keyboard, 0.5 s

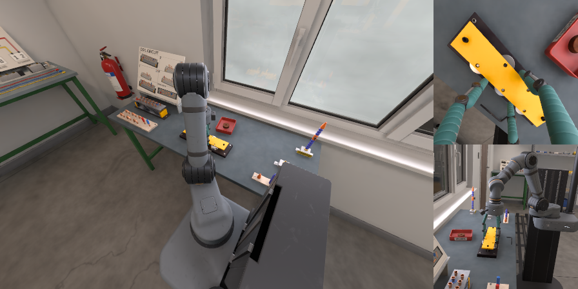R -77 620 593, 0 100 1, 50 -1 87, 84. Base. Head -59 49. Camera 669, 0 75 66, 100 0 0

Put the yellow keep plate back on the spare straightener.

> f5 x14
